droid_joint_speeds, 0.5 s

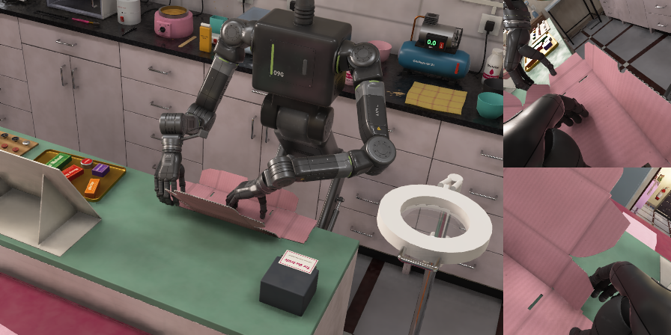R joints 23 14 -10 101 27 -81 8, 511 -165 835, -4 20 -98, 98 19 0, 53, tips 15 13 124, 21 82 125, 4 80 125, -12 80 121, -28 82 109. L joints 54 28 -63 83 87 -68 -50, 450 45 817, -6 -1 -100, 4 100 -1, 79, tips 15 -1 125, 21 -97 125, 4 -94 124, -13 -97 121, -28 -97 106. Torso joints 306. Camera 1909 685 2005, -77 -34 -54, -43 90 5

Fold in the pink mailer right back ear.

[-0.03, -0.05, -0.27, 0.25, -0.16, -0.11, 0.32, 0.46, 0.000, 0.000, 0.000, 0.000, 0.000, 0.000, 0.000, 0.000, 0.000, 0.000, 0.000, 0.000, 0.000, 0.000, 0.000, 0.00, 0.00, 0.00, 0.00, 0.00, 0.00, 0.00, 0.13, 0.000, 0.000, 0.000, 0.000, 0.000, 0.000, 0.000, 0.000, 0.000, 0.000, 0.000, 0.000, 0.000, 0.000, 0.000, 0.000]
